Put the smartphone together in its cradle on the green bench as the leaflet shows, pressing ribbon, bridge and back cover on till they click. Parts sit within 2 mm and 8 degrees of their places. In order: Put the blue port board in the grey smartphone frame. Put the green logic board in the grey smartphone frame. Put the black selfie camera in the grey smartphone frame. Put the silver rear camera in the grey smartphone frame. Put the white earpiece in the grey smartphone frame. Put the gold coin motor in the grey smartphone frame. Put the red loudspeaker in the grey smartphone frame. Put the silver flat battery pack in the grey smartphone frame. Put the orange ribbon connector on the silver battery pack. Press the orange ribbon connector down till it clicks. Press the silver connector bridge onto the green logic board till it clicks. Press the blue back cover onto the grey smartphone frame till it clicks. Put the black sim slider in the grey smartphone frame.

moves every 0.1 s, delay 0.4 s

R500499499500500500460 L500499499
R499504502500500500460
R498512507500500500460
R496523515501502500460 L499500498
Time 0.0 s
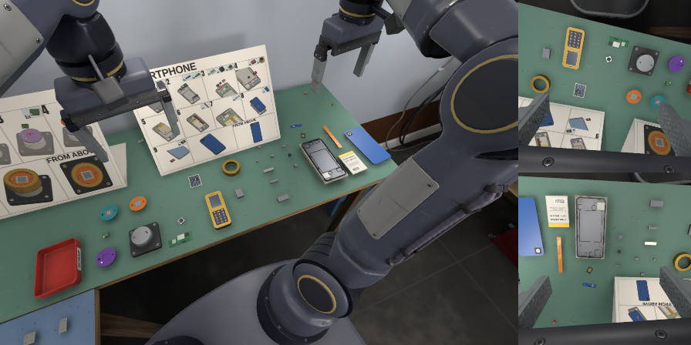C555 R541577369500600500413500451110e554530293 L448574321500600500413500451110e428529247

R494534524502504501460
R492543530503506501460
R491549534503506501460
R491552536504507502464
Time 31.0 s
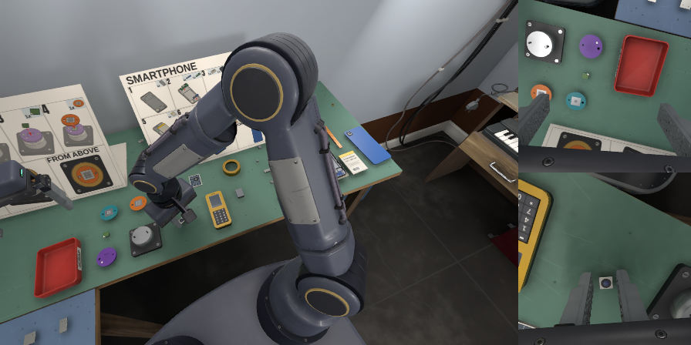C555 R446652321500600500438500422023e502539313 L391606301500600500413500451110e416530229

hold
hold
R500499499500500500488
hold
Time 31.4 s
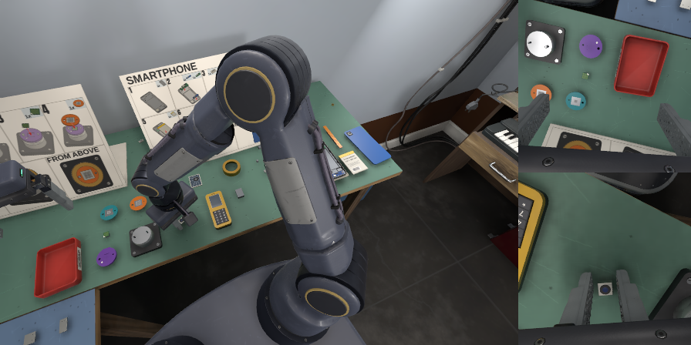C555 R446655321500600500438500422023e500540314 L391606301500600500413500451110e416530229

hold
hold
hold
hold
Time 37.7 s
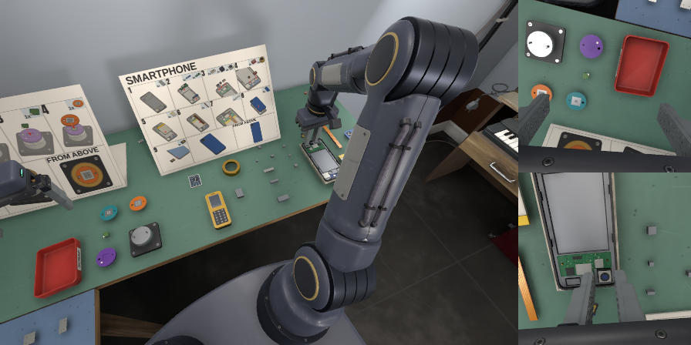C555 R539640384499600500407500463019e546538320 L391606301500600500413500451110e415530228

hold
hold
B501499499
B508493492
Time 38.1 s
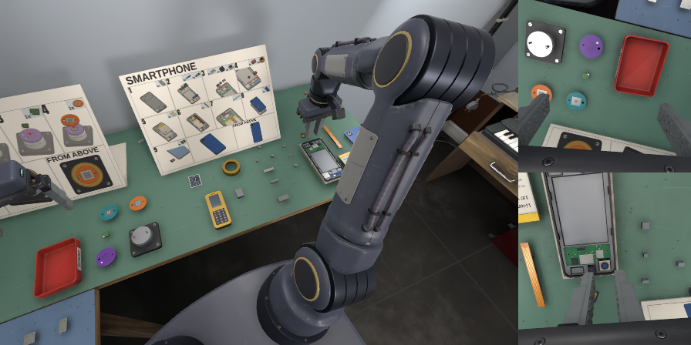C555 R539633384499600500407500463019e547536316 L391606301500600500413500451110e415530228

B520483480
B531473469
R502501502499500500500 B537467463
B537468464
B529474471
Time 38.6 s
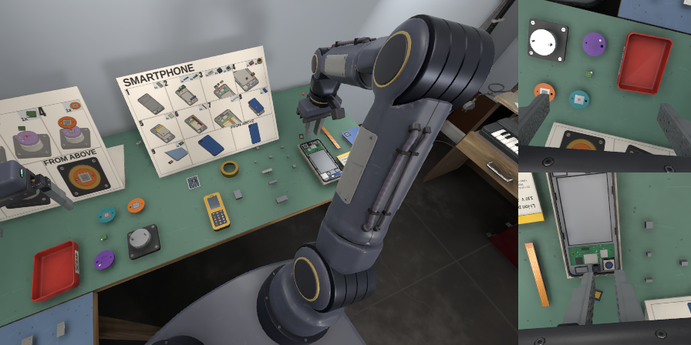C554 R539633385500600501407500463019e546536317 L391606301500600500413500451110e415530228

B518484481
hold
R498497496
hold
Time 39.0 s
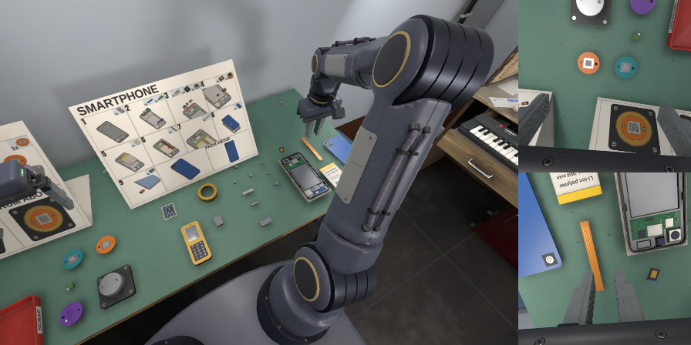C555 R540634384500600499407499463019e547536315 L391606301500600499413500451110e415530227

hold
hold
hold
hold
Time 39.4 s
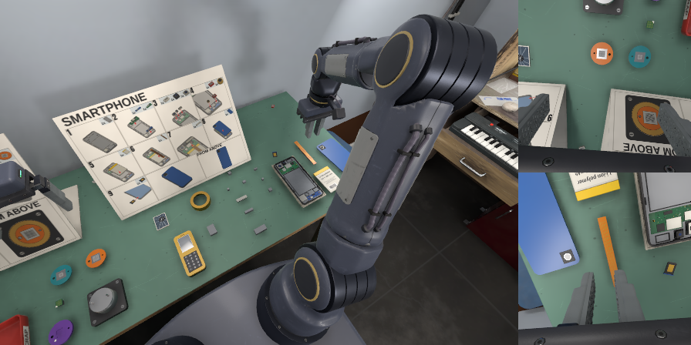C555 R539633384500600500407500463019e547536316 L391606301500600500413500450110e415530229

L499502505500490500460
L498504513500479500460
L497505519500470500460
L496506521500465500500
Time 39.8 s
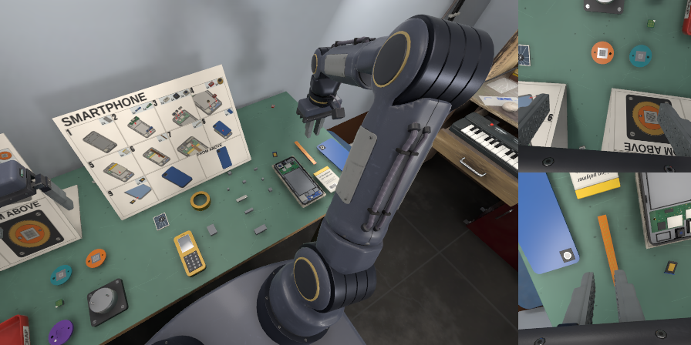C555 R539633384500600500407499463019e547536316 L391606301500600500413500451110e415530228

L496507522501464500460
L496507523501463500460
L496507523500462500460
L496507523500463500460
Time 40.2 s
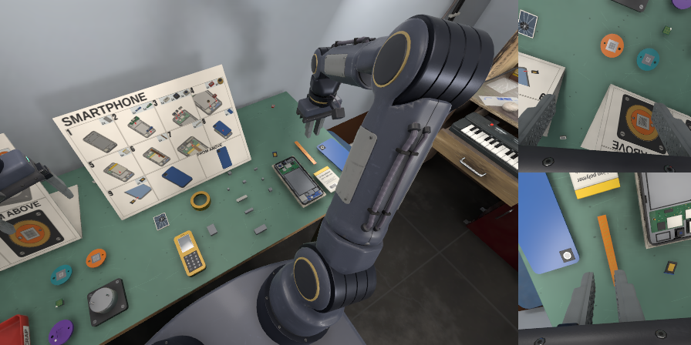C555 R539633384500600500407499463019e547536316 L390607307500600499434500425090e415530234

L497507523501463501464
L496506523501462501500
L495506525500463500500
L493507527500467500500
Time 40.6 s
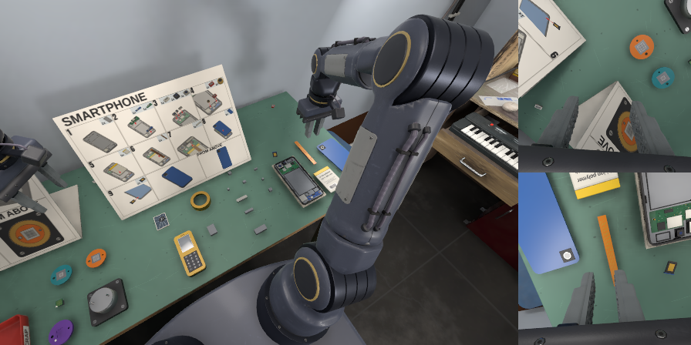C555 R539633384500600500407500463019e547536316 L388611318500600499489499401037e415533248

L489506529501478500500
L485504530501490500500
L484503530
L484502530
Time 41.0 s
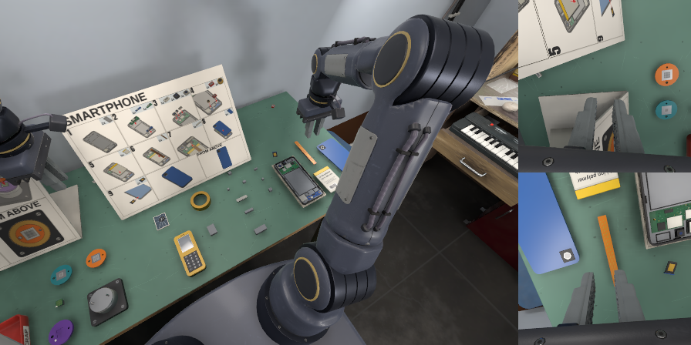C555 R539633384500600500407499463019e547536316 L386614328500600499536499407016e416535257

L484501527
L485501525
L486500524
L486500523
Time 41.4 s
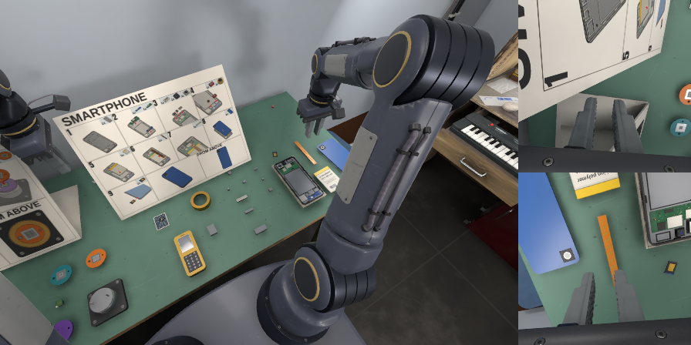C555 R539633384500600500407499463019e547536316 L379616343500600500549500413016e414546274

L488501519
L492501513
L496500506
L498499501
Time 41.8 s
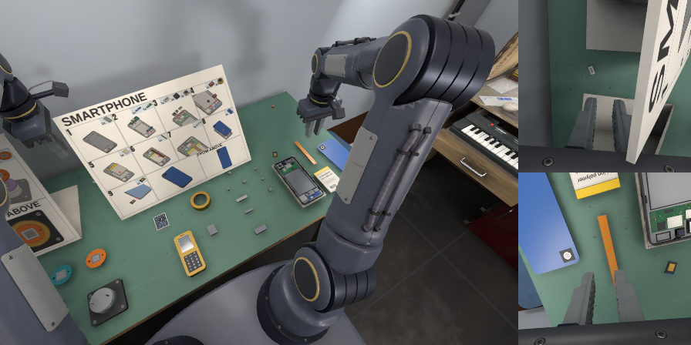C555 R539633384500600500407499463019e547536316 L373616354500600500549500413016e410558285

hold
hold
hold
hold
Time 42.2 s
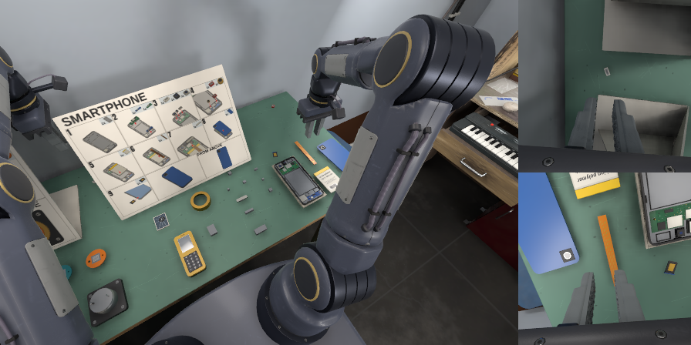C555 R540633384500600500407499463019e547536316 L371616358500600500549500413016e408564289

hold
L499499498
hold
L500499499500499500500
L500500499
hold
L500503498
L500510498
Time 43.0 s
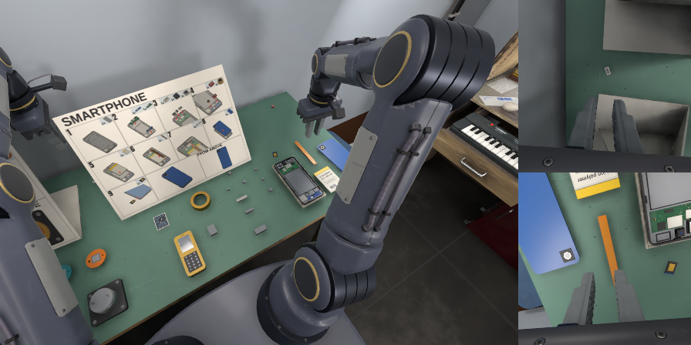C555 R539633384500600500407499463019e547536316 L370616358500600500549500413016e408564289

L500517498
L499522497
L499525497500499500500
L498526496499498500500
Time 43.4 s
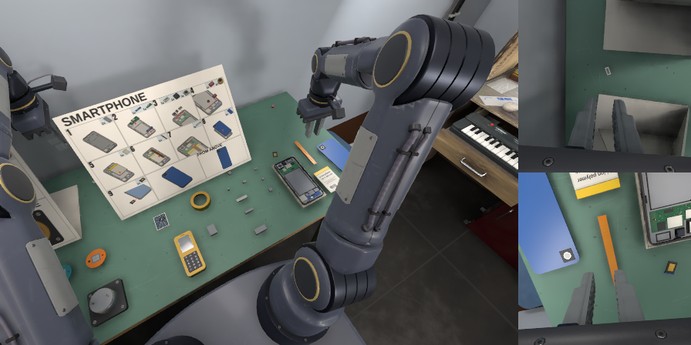C555 R539633384500600500407499463019e547536316 L370617358500600500550500413016e408564289

L498526496499496499500
L498525497499494499500
L499525497499491499500
L500524498499489499500
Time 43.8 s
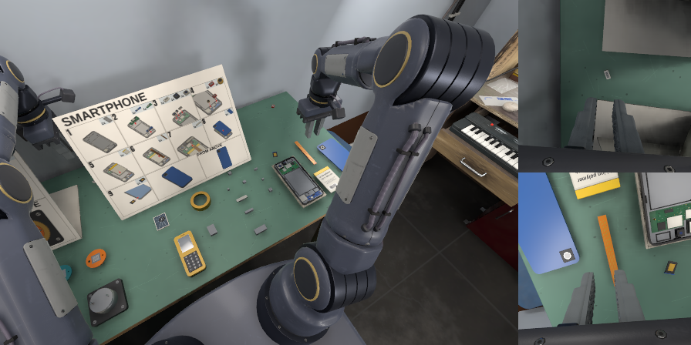C555 R539633384500600500407499463019e547536316 L370626357500600500550500414016e408564289

L501522498499488500500
L501521498500487500500
L501518498500488500500
L501515498500489500500
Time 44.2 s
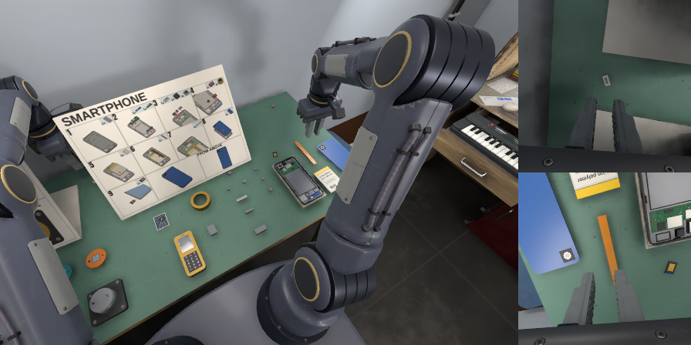C555 R539633384500600500407499463019e547536316 L369637356502600498557497418016e407567290

L501510499500492500500
L501504499
hold
hold
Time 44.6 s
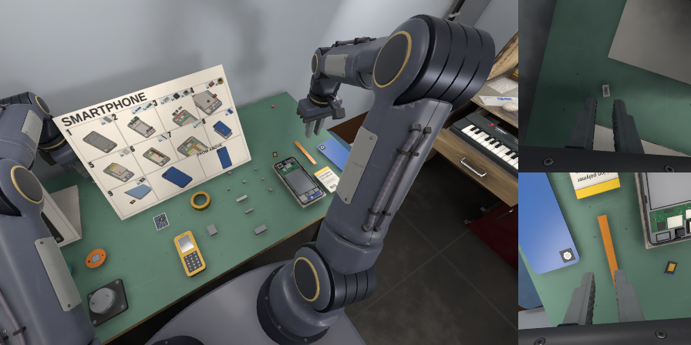C555 R539633384500600500407499463019e547536316 L369646356502600497571496430016e407569292

hold
L501504499500499500500
L502509499501498499500
L502512499501498499500
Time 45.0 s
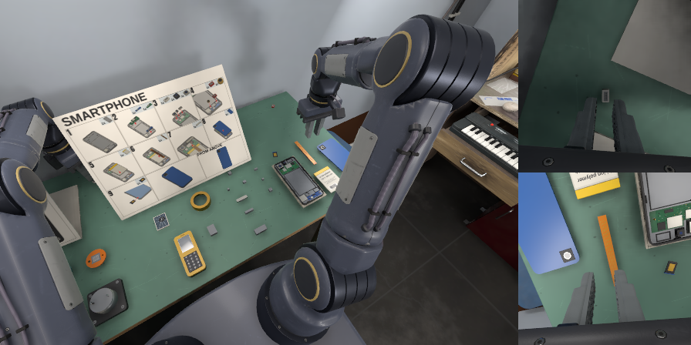C555 R539633384500600500407499463019e547536316 L370649356503600497576496435016e407570292

L501511498501497500500
L500508499
L500505499501498500500
hold
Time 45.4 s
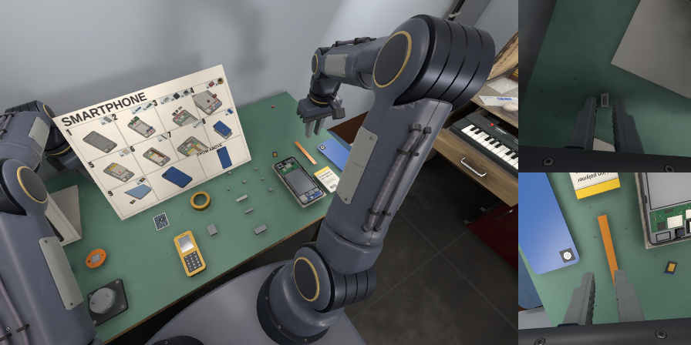C555 R539633384500600500407499463019e547536316 L370652356504600498578496437016e407571292

L500500499
hold
hold
L500499499500500499491
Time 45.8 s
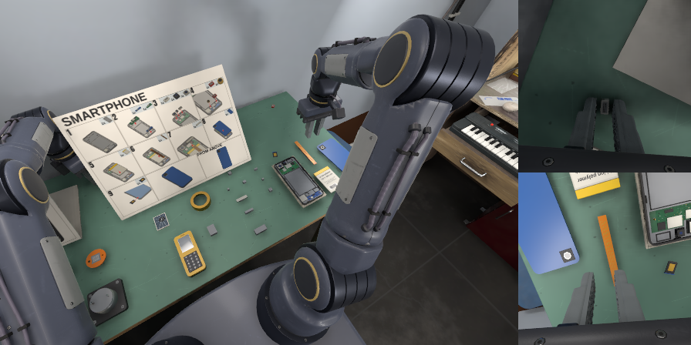C555 R539633384500600500407499463019e547536316 L370655356503600499579496439016e406571292

hold
L500500499500500500500
hold
hold
hold
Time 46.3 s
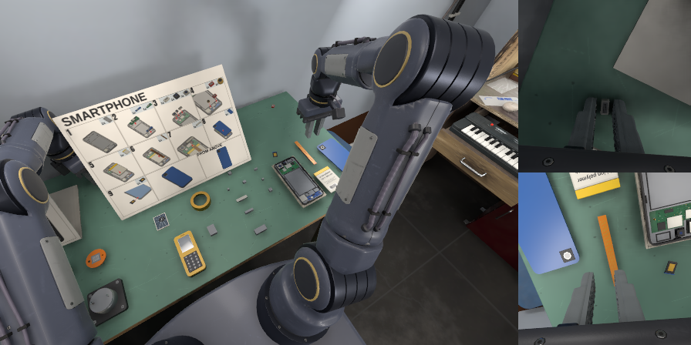C555 R539633384500600500407499463019e547536316 L370655356504600499579496439016e406572293

L500498498
L500492499500502500500
L499485500500504500500
L499479500499507500500
L498477499499510500500
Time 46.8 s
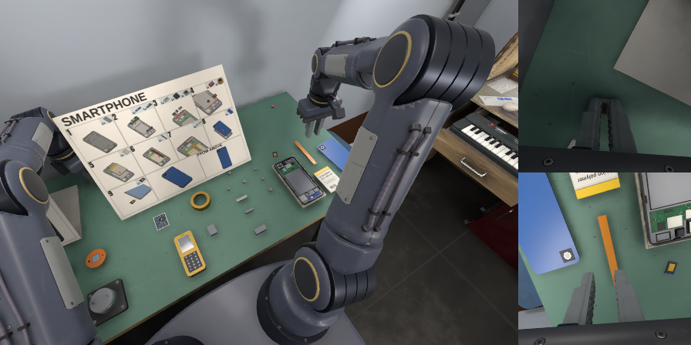C555 R539633384500600500407499463019e547536316 L370655356504600499579496439007e406571293

L498475499500513501500
L498474499500515501500
L499473500501515501500
L499472500501514501500
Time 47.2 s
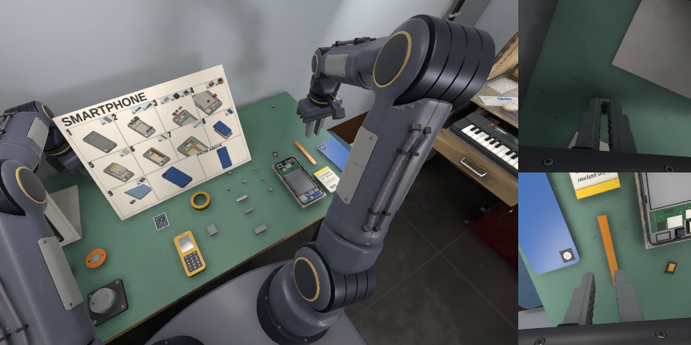C555 R539633384500600500407499463019e547536316 L370649356504600498574496433007e406570292

L501471500501511501500
L502471500502508501500
L502469500502505501500
L502469500
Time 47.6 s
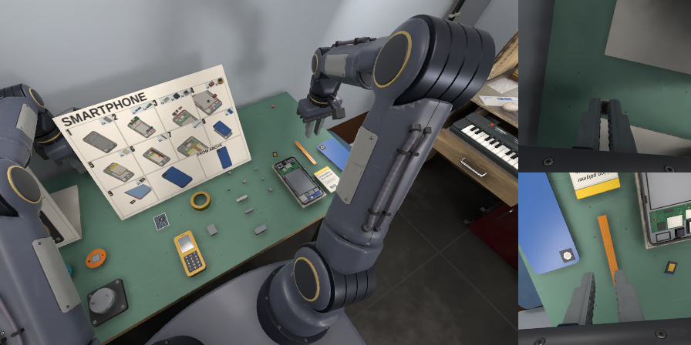C555 R539633384500600500407499463019e547536316 L369638356502600498559497419007e407567290

L503470498500501500500
L505473493
L510480483
L514490474
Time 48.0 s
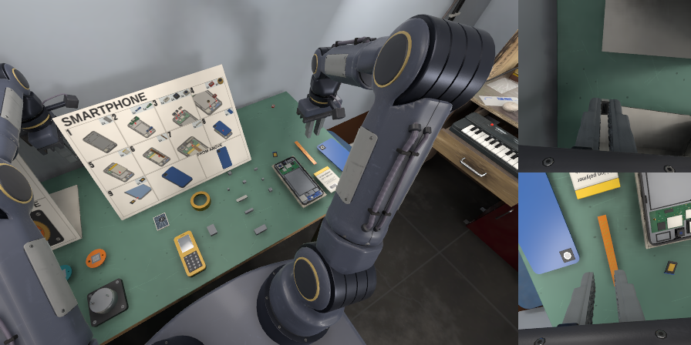C555 R539633384500600500407499463019e547536316 L370625357500600500550500413007e408564288

L517496468
L518498467
L519500465
L520500463
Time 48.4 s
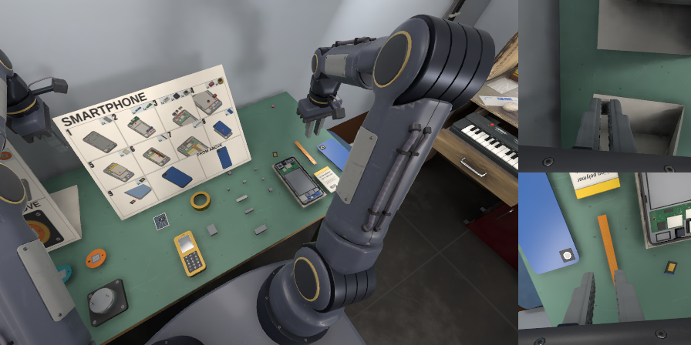C555 R540633384500600500407499463019e547536316 L372616354500600500549500413007e410558285

L523501461
L527504462
L533510469
L538514477
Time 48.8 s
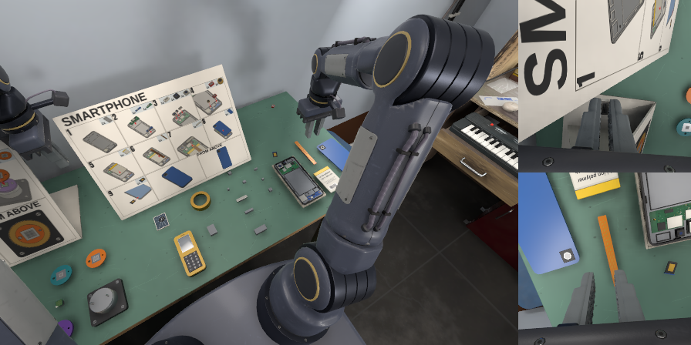C555 R539633384500600500407499463019e547536316 L381615339500600500550500413007e416541268

L538516483
L537516485
L530513488
L522509491
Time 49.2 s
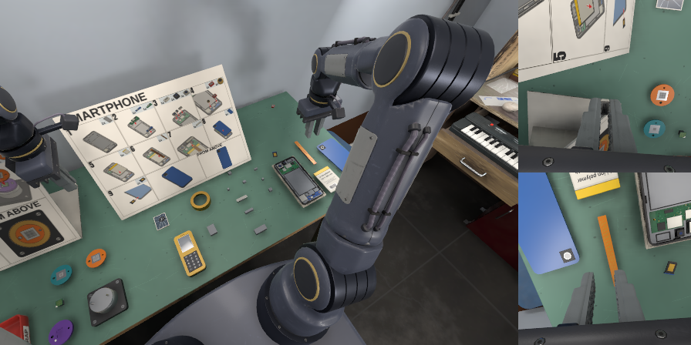C555 R539633384500600500407499463019e547536316 L391618326500600500550500413007e419534257

L512505495
hold
hold
hold
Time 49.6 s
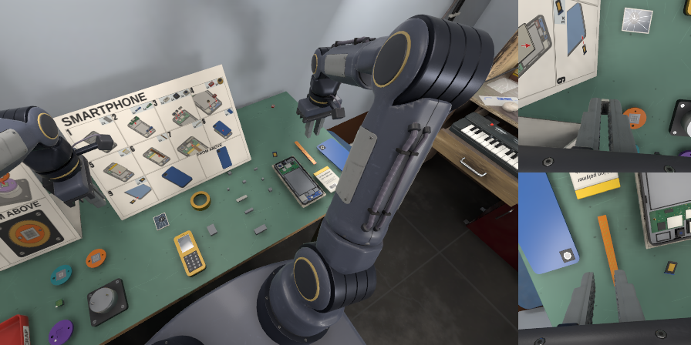C555 R539633384500600500407499463019e546536316 L407625320500600500550500413007e423531251

B500496500
B500484500
B500468500
B500455500
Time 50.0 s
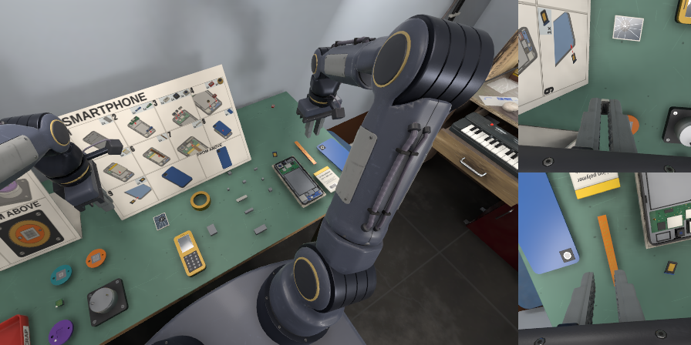C555 R539633384500600500407499463019e546536316 L409626319500600500550500413007e424531251

B500451500
B500456500
B500469500
B500484500
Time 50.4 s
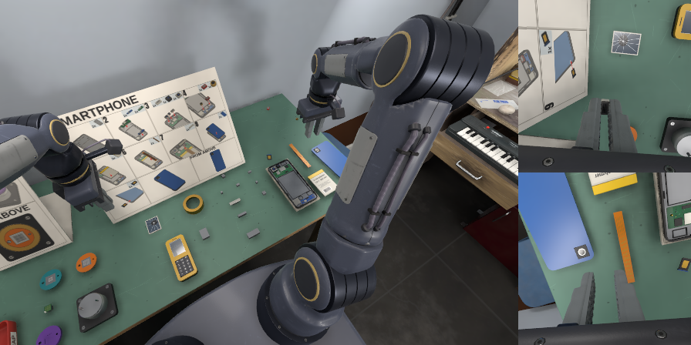C555 R540633384500600500407500463019e547536317 L410626319501600500550499413007e424531251

hold
hold
hold
hold
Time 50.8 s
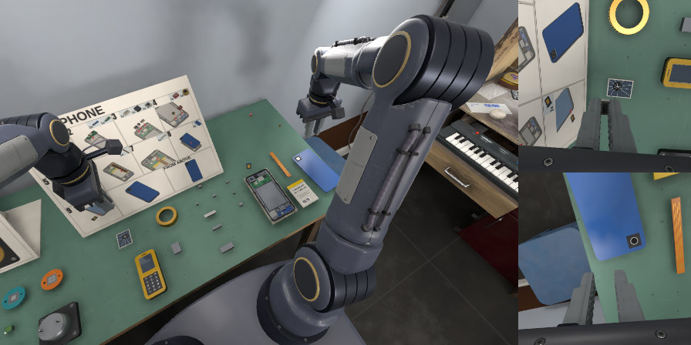C555 R539634384499600499407499463019e545536315 L408626319500600499550499413007e422531250

hold
hold
hold
R495501507500500500503 L508501502
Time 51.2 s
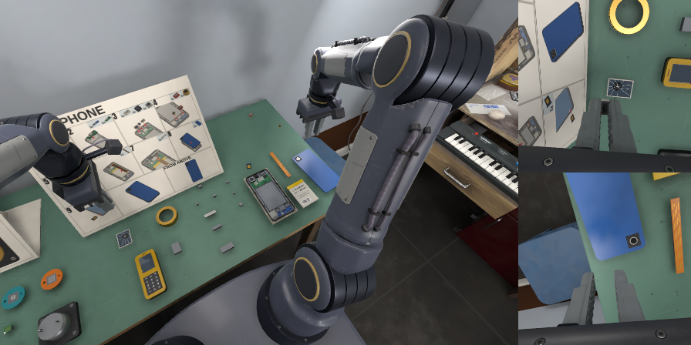C555 R539633384500600500407499463019e547536316 L409626319500600500550499413007e424531251

R488504516 L519502507
R480508528500497500500 L531504513
R473510538501495500496 L540504517
R469512546501494500500 L549506521
R466514549500494500500 L556507524
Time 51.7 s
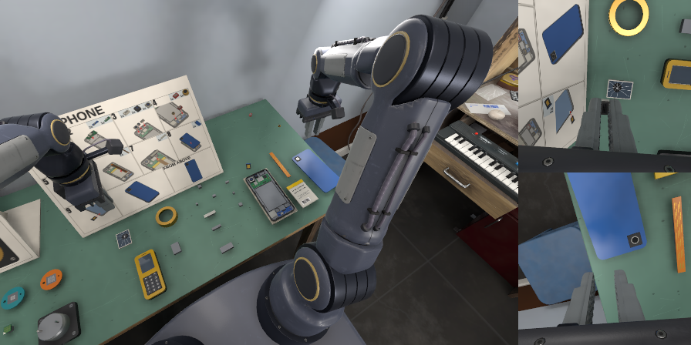C555 R539633385500600500407499463019e546537318 L410626320500600500550500413007e424531252

R470516543500494500506 L557507524
R475517534501494500514 L558507523
R485516520 L559507523501500499500
R493513508 L558507524
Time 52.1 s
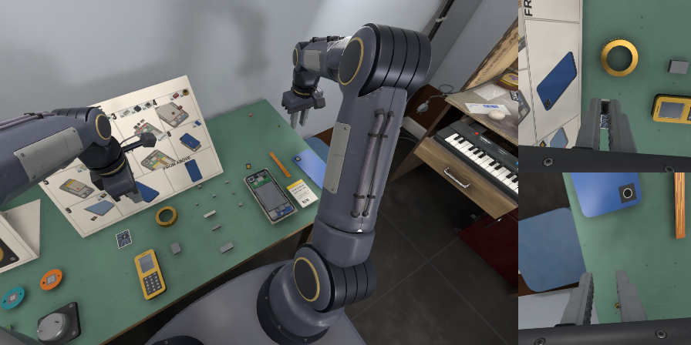C555 R528638401500600500410500457022e539545331 L427628327500600499550499413007e431532258

R499506501 L557506524
R500501499501499500503 L557507524
R500499499501499500491 L557507524
L557508524
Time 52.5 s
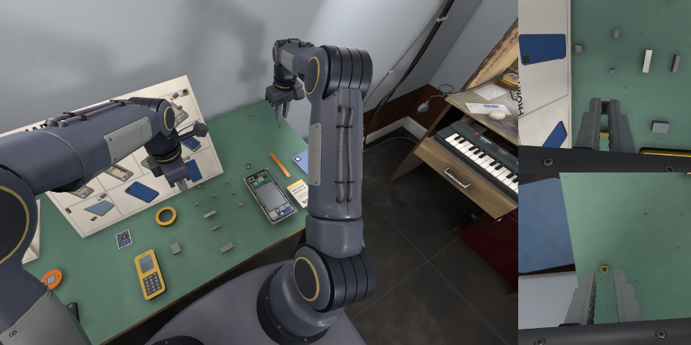C555 R518646416500600499413499451018e531559344 L455632338500600500550499413007e446537271

L555511523
L551515521
L539520516
L525522510
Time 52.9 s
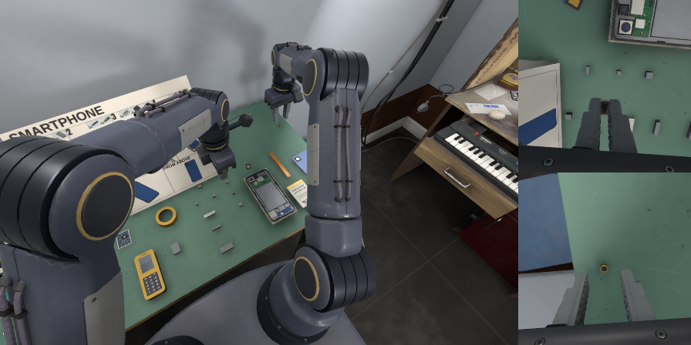C555 R517647416500600500413500450032e531559344 L476635348501600500550499413007e457544279

L511518504
L503512501
L499505499
L499501499501500499500
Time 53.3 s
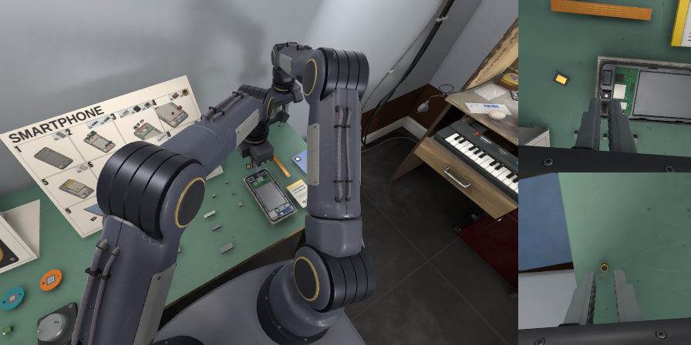C555 R517647416500600500413500450018e530559344 L498642357500600499550499413007e471560289

L499499499
L499499499501500500500
hold
hold
